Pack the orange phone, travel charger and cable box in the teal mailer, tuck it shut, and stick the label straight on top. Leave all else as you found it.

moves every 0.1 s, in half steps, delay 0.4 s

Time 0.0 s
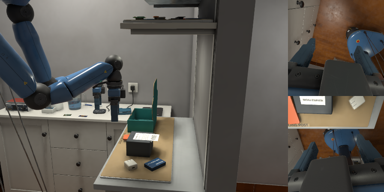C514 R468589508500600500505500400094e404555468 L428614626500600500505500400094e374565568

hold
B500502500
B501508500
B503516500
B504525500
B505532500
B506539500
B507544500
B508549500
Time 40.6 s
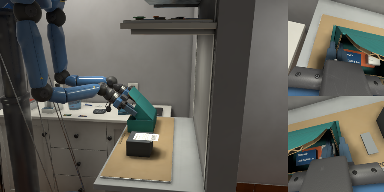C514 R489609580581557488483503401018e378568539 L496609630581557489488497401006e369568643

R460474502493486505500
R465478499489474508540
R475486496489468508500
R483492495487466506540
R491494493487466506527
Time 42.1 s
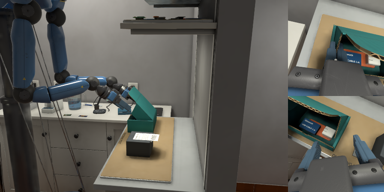C514 R476600577573564525549479415078e360567531 L496609630581557489488497401006e369568643

R507500491493468491500
R507500493492468489500
R507500495494468487500
R509500495493468483500
R510502496493468481500
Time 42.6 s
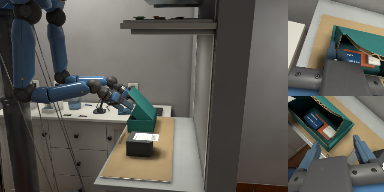C514 R478601575567561541569468434078e361567534 L496609630581557489488497401006e369568643

R512502498495468481500
R514502502495468481500
R517506505495470479500
R520508509496470476500
R520508511496472474500
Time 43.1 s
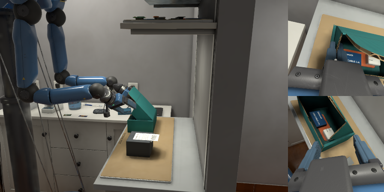C514 R480601573561555557579454460078e365568536 L496609630581557489488497401006e369568643

R521510517496474476500
R527516528499480482500
R530522538500490490500
R523518533499496496500
R513510520
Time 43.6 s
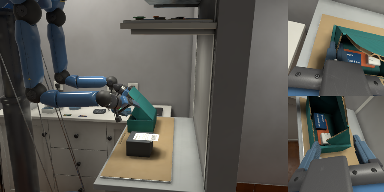C514 R485603576554544572575436484078e376568536 L496609630581557489488497401006e369568643

R505504507
hold
hold
R502500500500500500484
hold
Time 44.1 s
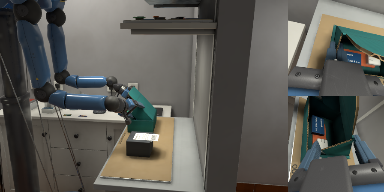C514 R491607583551541576571431490078e383568536 L496609630581557489488497401006e369568643

hold
hold
L502500498
hold
R498502500500500500494
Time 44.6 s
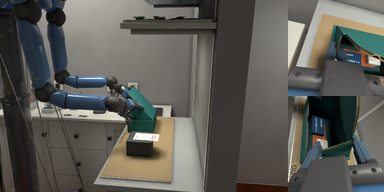C514 R491607583551541576571430490066e383568536 L496609630581557489488497401006e369568643

hold
hold
L500500500500500500512
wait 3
L498496500502500500500
L492492501502502500500
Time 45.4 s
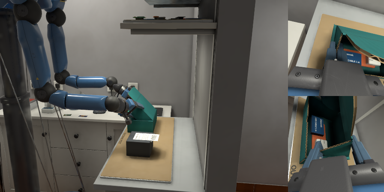C514 R491607583551541576571430489066e383568536 L496609630581557489488497401007e369568643

L481486505502504500500
L467478507504504499500
L452462503502502502493
L437444498
L431430488501500504482
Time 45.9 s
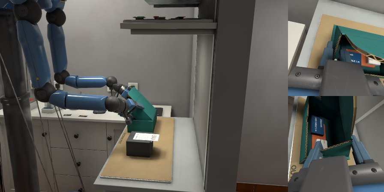C514 R491607583551541576571430489066e383568536 L495608630581557488487498401018e367568644

L436424478501500506500
L455424460501500508500
L482428438502500510500
L510440422502500510500
L533458412502500510500
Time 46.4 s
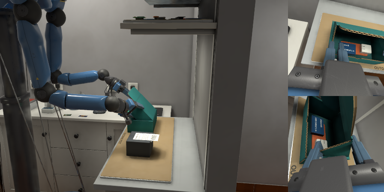C514 R491607583551541576571430489066e383568536 L479594629580559488486500401000e353567646

L548478407502500512500
L555492409502500512500
L536508430502502510500
L498526464
L474532490498500502500
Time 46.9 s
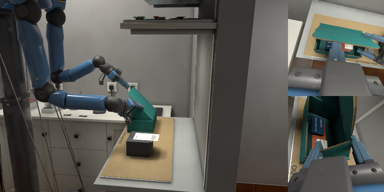C514 R491607583552541575571430489066e382568536 L480578610574566490486500401000e370568642

L470528503
L476530504
L476544504
L482554503
L492560503
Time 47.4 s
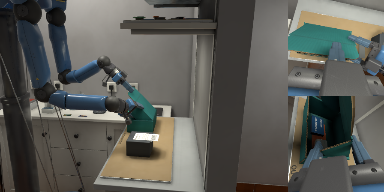C514 R491607583551540576570430490066e382568536 L482583597570571490486500401000e375568640

L506560501
L518558499
L530550497
L540542496
L542532496
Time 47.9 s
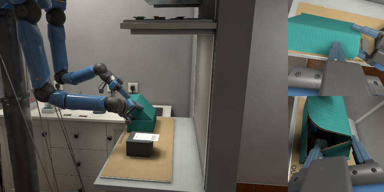C514 R491607583552540576570429490066e382568536 L479595598570570490486500401000e369568642

L540522496
hold
L496496503
L478490503
L474488504
